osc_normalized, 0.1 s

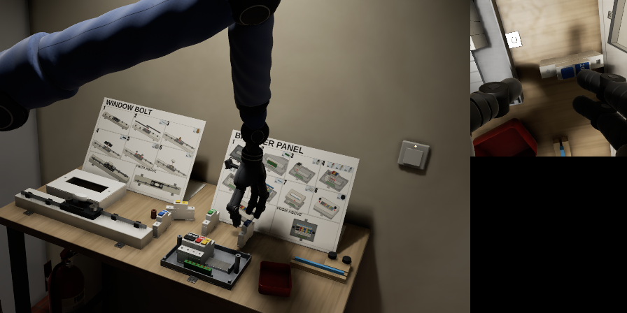R 248 -832 110, 2 -1 -100, 70 -71 2, 55, tips 0 -40 177, 15 38 178, -15 38 178. Base. Camera -966 -582 829, 90 -15 -40, -12 -99 9

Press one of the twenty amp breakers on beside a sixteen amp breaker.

[0.025, -0.023, -0.008, 0.000, 0.000, 0.000, 0.28, 0.000, 0.000, 0.000, 0.000, 0.000, 0.000, 0.000, 0.000, 0.000, 0.000, 0.000, 0.000]
